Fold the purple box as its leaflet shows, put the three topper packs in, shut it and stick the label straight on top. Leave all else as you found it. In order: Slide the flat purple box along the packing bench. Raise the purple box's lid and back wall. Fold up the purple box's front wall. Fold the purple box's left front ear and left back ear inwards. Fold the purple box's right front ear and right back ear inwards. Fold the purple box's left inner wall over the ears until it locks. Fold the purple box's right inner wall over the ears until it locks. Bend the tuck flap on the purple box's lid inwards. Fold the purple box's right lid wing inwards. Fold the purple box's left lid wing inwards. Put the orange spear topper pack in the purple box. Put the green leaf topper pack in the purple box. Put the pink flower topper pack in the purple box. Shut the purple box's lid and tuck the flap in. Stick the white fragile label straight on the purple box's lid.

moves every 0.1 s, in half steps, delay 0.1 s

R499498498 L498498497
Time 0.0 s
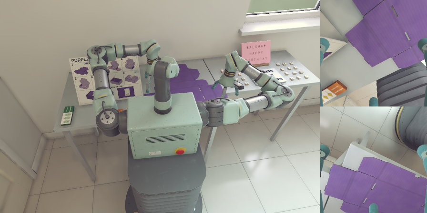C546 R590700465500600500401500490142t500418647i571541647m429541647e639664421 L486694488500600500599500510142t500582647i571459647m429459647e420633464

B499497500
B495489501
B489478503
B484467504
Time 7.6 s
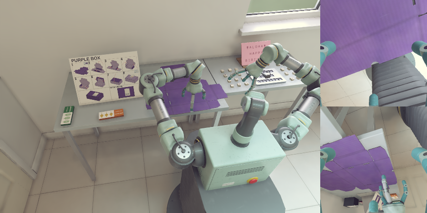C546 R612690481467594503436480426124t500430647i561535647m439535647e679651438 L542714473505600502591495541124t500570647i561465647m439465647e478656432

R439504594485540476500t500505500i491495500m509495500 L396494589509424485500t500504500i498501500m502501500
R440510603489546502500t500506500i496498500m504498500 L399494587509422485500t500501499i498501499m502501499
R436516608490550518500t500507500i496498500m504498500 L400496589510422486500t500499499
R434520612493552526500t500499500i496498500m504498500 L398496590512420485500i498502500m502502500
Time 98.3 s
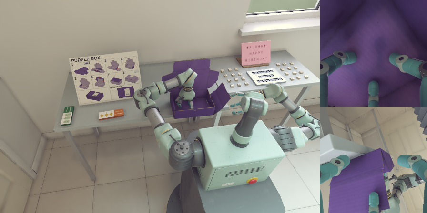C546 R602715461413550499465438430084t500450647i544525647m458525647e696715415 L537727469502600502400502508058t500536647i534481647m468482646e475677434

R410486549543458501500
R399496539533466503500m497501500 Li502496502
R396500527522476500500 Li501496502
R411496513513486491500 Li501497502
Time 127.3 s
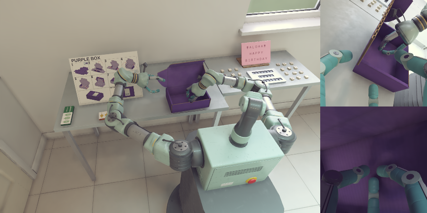C546 R545726488462589526574546451014t500484646i512507646m487507646e636686461 L497696488586544525550423461075t500545647i539477647m461477647e443688405

L530498421500494500500
Ri515511505 L546498427500486500500i499501500
Rm486511505 L566500443499472503500
L583500463499460503500i496504499
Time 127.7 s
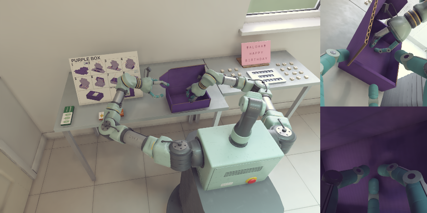C546 R545726488462589526574546451016t500484646i514508647m486508646e636686461 L503696477584544532554423465078t500545647i542474647m461477647e436691393

L592498483500452500500i495505499
L594498501501450497500i496506500
L593496518501450497500i496506500
Ri511510504 L589496531502450499500i496506500e528500558
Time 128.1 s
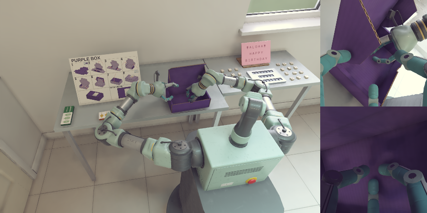C546 R545726488462589526574546451018t500484646i516508647m485508647e636686461 L517696476571545555562423483076t500545647i541475647m461477647e435690390

L581496548502450499500
Ri510510504m489510504 L569494562502450499500i497505500
L552494576502452499500
Ri509510504 L539494575502460499500
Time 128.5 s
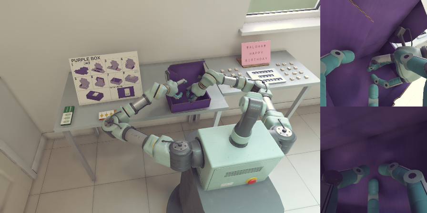C546 R545726488462589526574546451018t500484646i516508647m484508647e636687461 L528696485553544573564423500072t500545647i537480646m461477647e443691404

Ri509510505m490510505 L523496554502474499500i501501500
Li502500500
Ri509510505m491510505 Li503499500
Ri508510504 Li504498500
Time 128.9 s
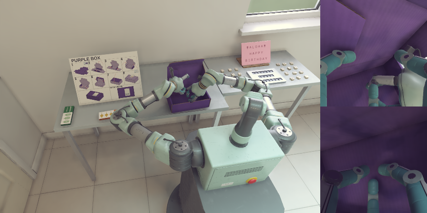C546 R545726488462589526574546451018t500484646i515508647m484508647e636686461 L531696492544543578563423507072t500545647i536480646m461477647e448692411

Rm492510504
Li505498501
Li505497501
Ri507510504m493510504 Li505497501
hold
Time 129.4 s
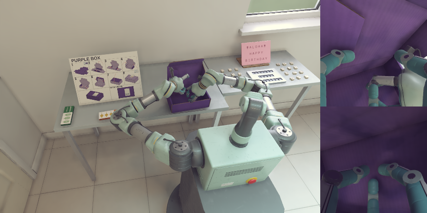C546 R545726488462589526574546451018t500484646i515508647m484508647e636686461 L531696492545543578563423507073t500545647i538479646m461477647e448692411

Li505497500
Ri506510503m494510503 Li505497500
Li505497500
hold
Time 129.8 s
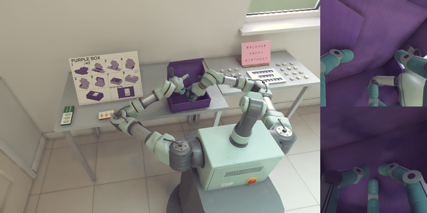C546 R545726488462589526574546451018t500484646i515508647m484508647e636686461 L531696492544543578563423507075t500545647i540478646m461477647e448692411

Ri505510503m495510503 Li503497501
hold
Rm496510503
Ri504510503
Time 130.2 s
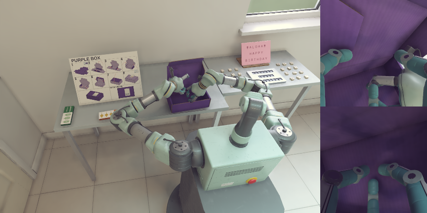C546 R545726488462589526574546451018t500484646i515508647m484508647e636686461 L531696492544543578563423507076t500545647i540477647m461477647e448692411

Li502498500
Rm497510503
L499500491500504500500
Ri503510502m498510503 L492500462498516501500i501498500
L483500430498528501500
L473498410500538500500
Ri502510502m499509503 L467498402500542500500i501500500
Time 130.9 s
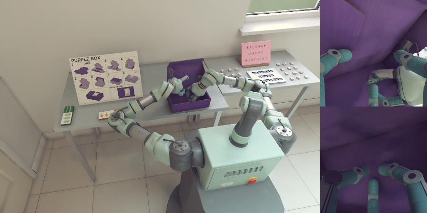C546 R545726488462589526574546451018t500484646i516508647m485508647e636686461 L529696483553544572564423500076t500545647i541475647m461477647e442691403

L464498404500540500500i500501500
Ri501509502 L466496415500532500500i499502500
Ri500509502 L477496443
Ri499509502 Li498501500
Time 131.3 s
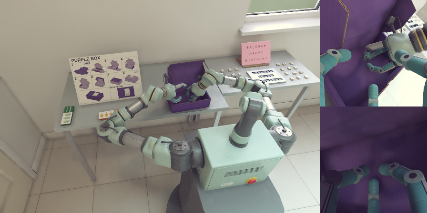C546 R545726488462589526574546451018t500484646i516509647m485508647e636686461 L523696469566544561563423488076t500545647i541476647m461477647e433690388

Rm499509503 L500498493500504500500
Ri498509502
hold
L502498499
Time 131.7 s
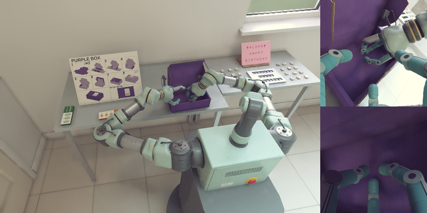C546 R545726488462589526574546451018t500484646i516508647m485508647e636686461 L523696467567544560562423486075t500545647i540477647m461477647e433689387

R502506499t500494500i503512501m494512501 L504500495497496507500t500506500i505498500m495498500
R498464501t500486500i512517500m485517500 L509502480487488528500t500514500i512493500m488493500
R496420498t500478501i522523499m475523499 L510504467476478547500t500517500i515492500m485492500
R501378490t500474500i533524496m465524496 L507500455465466556500
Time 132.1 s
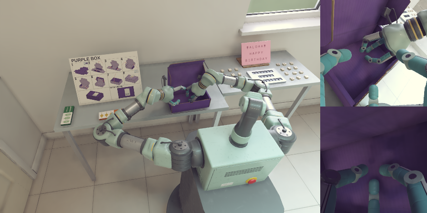C546 R545722489463589525574545450047t500472647i524522648m475522648e635683461 L523697465558555560572430494097t500557647i549472647m452472647e434685391

R514366474t500473500i527510498m474510498 L491498449459456550500m494497499
R538388449499500498500t500474499i522504499m480504499 L461496447451450534500
R563418428497500495500i512499501m490499501 L429496449443448515500
R584450417493498490500 L401496454438448497500
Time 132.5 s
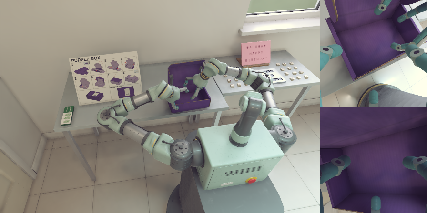C546 R550703482463590525574544450106t500440647i553532646m446532646e638669460 L517698457528580553582451530110t500563647i555469647m446469647e439670399

R599472421492496488500 L398496464442454488500
R612490449495492489500e592496476 L427496476462468489500
R621500481499486491500
R627508513505480492500m501500500
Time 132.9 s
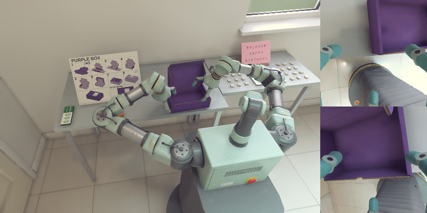C546 R564699472468592522578539451110t500438646i555532647m445532647e653667456 L503698452524590536570458558110t500563647i555469647m446469647e436668393

R632512534506474494500 L503496501498500501500
R631512544507472493500
R630512547507472493500
R628510546508474495500 L501498497
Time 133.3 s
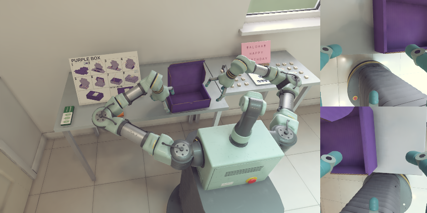C546 R586702478468593520586537464110t500438646i555532647m445532647e672669448 L503698452523591535570459559110t500563647i555469647m446469647e436668393

R629510545508472495500
R630510547508472495500
R630512547510472493500
R629510548510472493500
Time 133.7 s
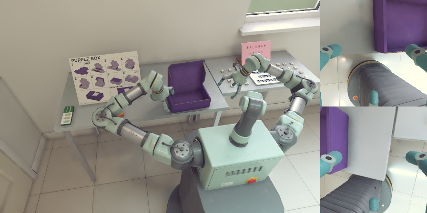C546 R611704487468593519592536483110t500438646i555532647m445532647e685670438 L503698452523591535570459559110t500563647i555469647m446469647e436668393

R629512545510472493500
R629510545508472495500
R617508541508476495500
R577504527505484497500
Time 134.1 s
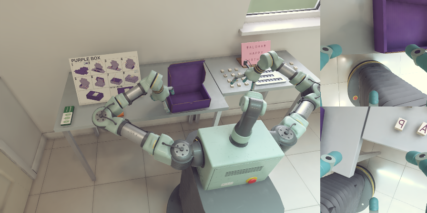C546 R630706494467593519594534497110t500438646i555532647m445532647e693671430 L503698452523591535570459559110t500563647i555469647m446469647e436668393

R536500512
hold
R499498498502500499500
hold
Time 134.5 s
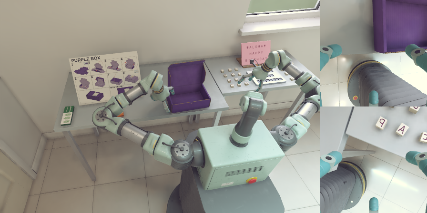C546 R637707496467593518594533503110t500438646i555532647m445532647e694671429 L503698452523591535570459559110t500563647i555469647m446469647e436668393

hold
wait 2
L497498499
R500496496 L496498498
hold
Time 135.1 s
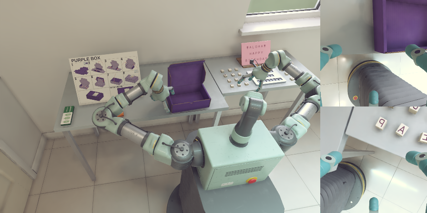C546 R637707496467593519594533503110t500438646i555532647m445532647e694672429 L503698452523591535570459559110t500563647i555469647m446469647e436668393

hold
hold
hold
R500492500 L499494498
R500480500e496484505 L499482498e502486503
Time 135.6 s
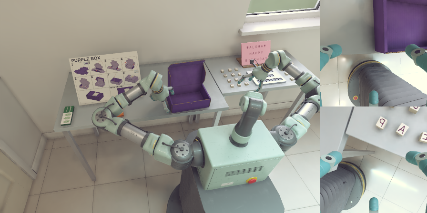C546 R637706496467593519594533503110t500438646i555532647m445532647e694671429 L503698452523591535570459559110t500563647i555469647m446469647e436668392

R499464498e496468505 L499464498e502468503
R499446498e496452505 L501446497e502452503
R498436497e496446505 L501436497e503444505
R501436497e496444505 L501438497e503444505
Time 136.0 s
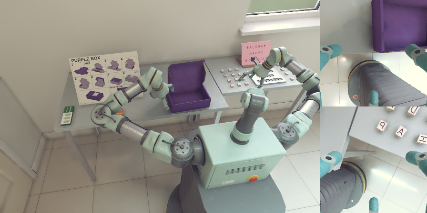C546 R637699496467593519594533503110t500438646i555532647m445532647e694665429 L503690451523591535570459559110t500563647i555469647m446469647e436661393

R499440498e496444505 L499442498e502446503
R499446498e498446504 L499446498e501448502
R499446498e496448505 L499446498e501448502
R501446497e498450504 L501446497e502450503
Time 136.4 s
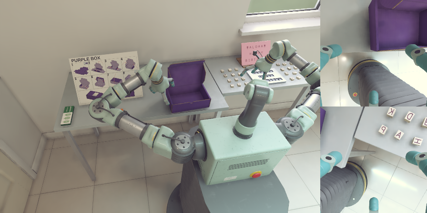C546 R637690496467593519594533503110t500438646i555532647m445532647e694655429 L503681452523591535570459559110t500563647i555469647m446469647e436652393

R501446497e498450504 L501448497e502450503
R501446497e498448504 L501448497e502450503
R498446497e496448505 L499446498e501450502
R498452497e496454505 L499452498e501454502
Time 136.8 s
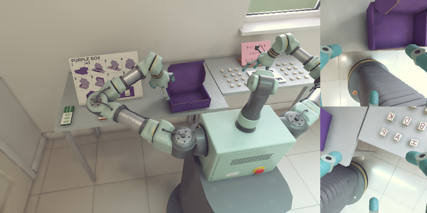C546 R637681496467593519594533503110t500438646i555532647m445532647e694647429 L503672452523591535570459559110t500563647i555469647m446469647e436643393

R499464498e498462504 L499464498e498462501
Re498476504
hold
hold
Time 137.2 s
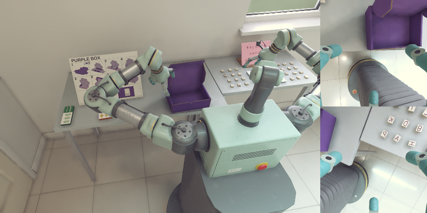C546 R637677496467593519594533503110t500438646i555532647m445532647e694641429 L503668452523591535570459559110t500563647i555469647m446469647e435638393

hold
hold
R500494496
B500502499
B500510496
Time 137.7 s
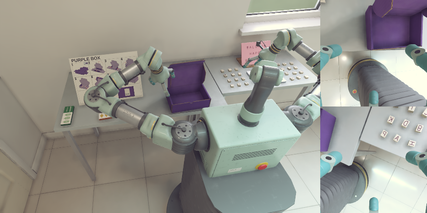C546 R637677496467593519594533503110t500438646i555532647m445532647e694642429 L503668452523591535570459559110t500563647i555469647m446469647e435638393

B500523491
B501538486
B502551481
B502561477
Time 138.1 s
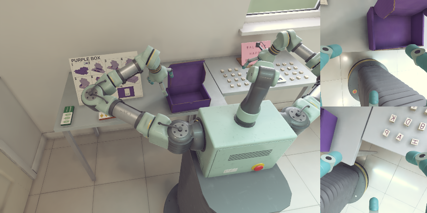C546 R632677493467592520594533500110t500438646i555532647m445532647e684641423 L497668452524591535572460557110t500563647i555469647m446469647e424639395

B502566475
B502566475
B502562476
B502554479
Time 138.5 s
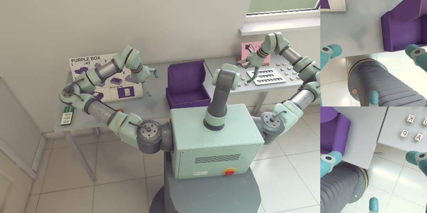C546 R614676485470593522594532494110t500438646i555532647m445532647e663642412 L476668454527591533575459552110t500563647i555469647m446469647e402638403

B502543483
B501530488
B500515494
hold
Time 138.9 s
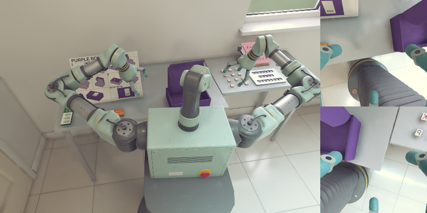C546 R604676482471593523594532489110t500437646i555532647m445532647e652642406 L464668457528591532577459549110t500563647i555469647m446469647e391638408

hold
hold
hold
hold
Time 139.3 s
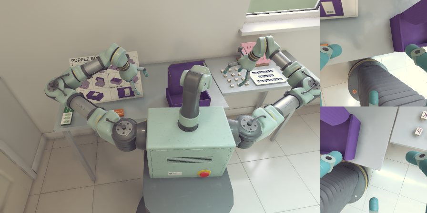C546 R606677481470593523594533489110t500437646i555532647m445532647e652642407 L467668456528591532578459548110t500563647i555469647m446469647e391638407

hold
hold
hold
hold
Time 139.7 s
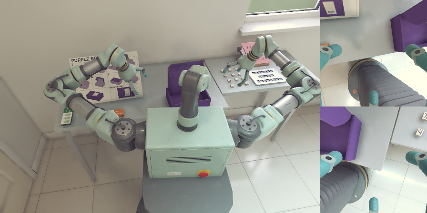C546 R604676481470593523594533490110t500437646i555532647m445532647e652642407 L465668456528591532577459549110t500563647i555469647m446469647e390638407

L473524496487480499500
L443550494477460498500
L416572492467442497500
L412578493468436499500
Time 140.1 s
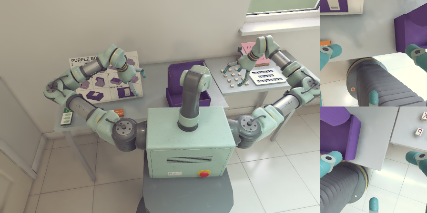C546 R605676482470593523594533489110t500437646i555532647m445532647e652642407 L460673456525593528570463561110t500563647i555469647m446469647e388641404

L414578492468434502500
L415578491471434502500
L415578491472434504500
L415576493473434506500
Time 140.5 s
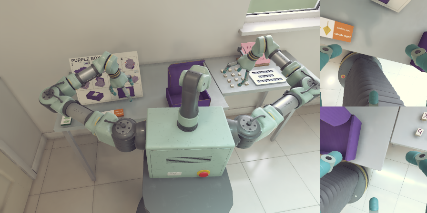C546 R605676481470593523594533489110t500437646i555532647m445532647e652642407 L445686455516597518541477588110t500563647i555469647m446469647e384646398

L415578493475434509500
L415578493476434511500
L415578491477432512500
L420572490480436513500
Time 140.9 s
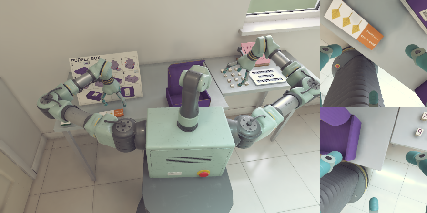C546 R605676481470593523594533489110t500437646i555532647m445532647e652642407 L431700453506600507504493600110t500563647i555469647m446469647e383650394

L443550494486454511500
hold
L492504498
hold
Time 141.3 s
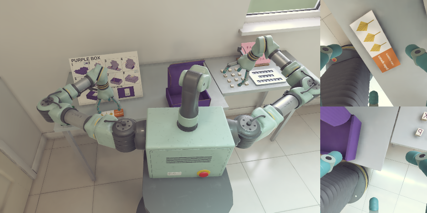C546 R604676482470593523594533489110t500437646i555532647m445532647e652642407 L421709452500600500479500598110t500563647i555469647m446469647e382652394

hold
hold
L501530497t500494500i497501500m504502500
L501560497t500493500i496502500m505503500
L502582496500498500500
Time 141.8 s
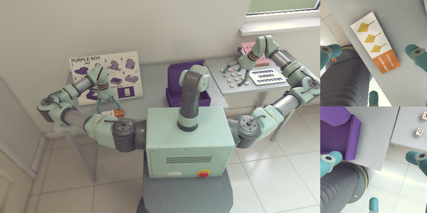C546 R605676481470593523594533490110t500437646i555532647m445532647e652641407 L421711452500600500479500598106t500561647i554469647m447470646e382654394

L502578499t500498500i496502500
L502566499
L501554497t500504500i499500500m501501500
L501534497t500497500i492505500m509505500
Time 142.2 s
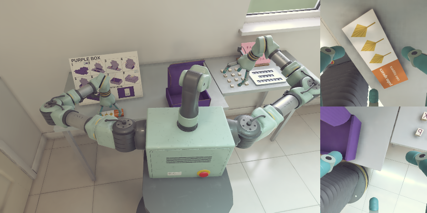C546 R605676482470593523594533489110t500437646i555532647m445532647e652642407 L421724452500600500478500598098t500557647i550471647m450471646e383659394

Lt500499500i499501500m501500500
Lt500494500i493504500m507504500
Lt500501500i503498500m496498500
Lt500501500
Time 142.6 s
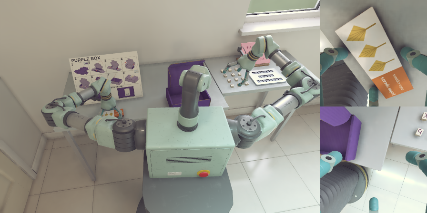C546 R605676481470593523594533490110t500437646i555532647m445532647e652641407 L422727452500600500478500598089t500554647i545474647m455474647e383660394

Lt500498500i497502500m504502500
Lt500489500i490506500m510506500
Lt500488500i490506500
Lt500489500i490506500m510506500
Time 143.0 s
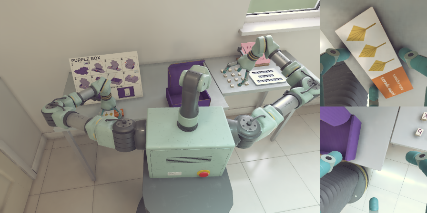C546 R605676481470593523594533489110t500437646i555532647m445532647e652642407 L422727452500600500478500598077t500548647i540477647m461477647e383660394

Lt500496500m506503500
Lt500497499i496503499m504503499
Lt500492498i493506498m507506498
Lt500489497i490508497m510508497
L501490497i492507498m508508498
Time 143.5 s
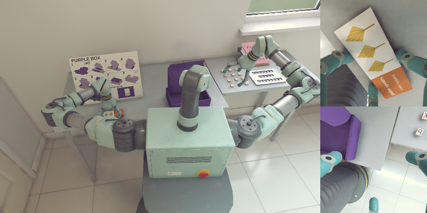C546 R605676481470593523594533489110t500437646i555532647m445532647e652642407 L422727452500600500478500598069t500546647i535479646m466479646e383660394

L503452498t500486498i491509498m509509498
L509410499i494508498m506509498
L534384497502500499500t500487498i495509498m505509498
L563388495503500501500
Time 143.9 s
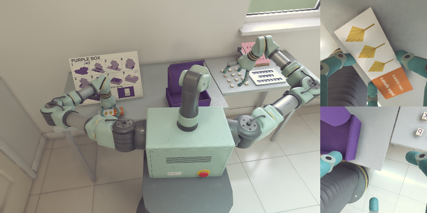C546 R604676482471593523594533489110t500437646i555532647m445532647e652641407 L422719452500600500478500598064t500546646i531480646m469480646e383656394

L596408493503500501500i496510498m504510498
L614428495504502502500
L627452494506502501500
L633470492506502501500i497509498m503510498e558494589
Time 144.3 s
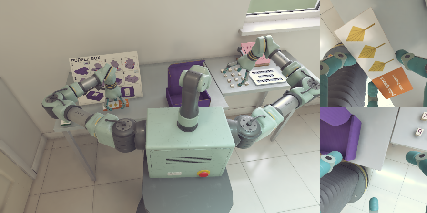C546 R605676481470593523594533489110t500437646i555532647m445532647e652641407 L438704452499600502479498598064t500547646i531480646m469480646e388652404

L636486488506500501500e563500590
L637494487507500500500i498510498m502510498
L636500486507500500500
L638500485507502500500
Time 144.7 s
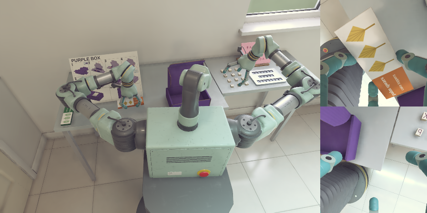C546 R605677482470593523594533489110t500437646i555532647m445532647e652641407 L461702451498600506479493598064t500547646i531481646m468481646e400652420

L636500486507502500500
L638500489
L637500495506500501500
L637500502504500500500
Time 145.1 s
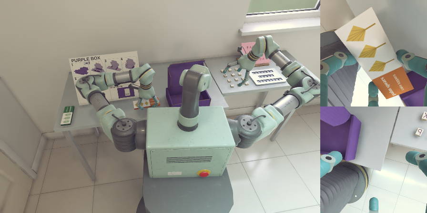C546 R605676482470593523594533489110t500437646i555532647m445532647e652641407 L484702449498599510480490597064t500547646i532481646m469481646e420653435

L634500508
L634500516
L632502524
L632502531
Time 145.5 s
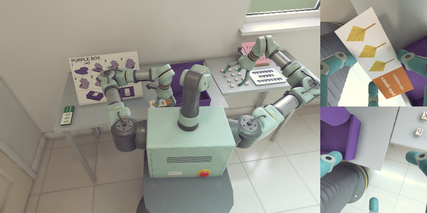C546 R605677482470593523594533489110t500437646i555532647m445532647e652641407 L507702451497599511480488597064t500547646i532481646m469481646e442653445

L629502538
L626500544
L617502555e621498507
L603504571e610502500
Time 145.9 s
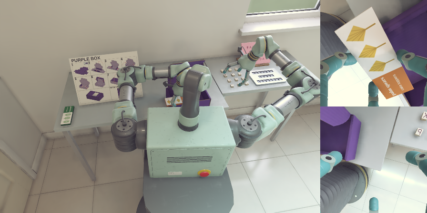C546 R605677482470593523594533489110t500437646i555532647m445532647e652641407 L530703458497599511480489597064t500547646i532481646m469481646e464652448

L571506595e589500497
L537506609e566502495
L511504586e538502497
L499502546e518504498
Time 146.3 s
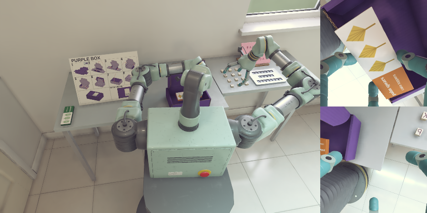C546 R605677482470593523594533489110t500437646i555532647m445532647e652641407 L542705473497599511480489597064t500547646i532481646m469481645e477652447

L496500512e504500500
Le503498501
hold
hold
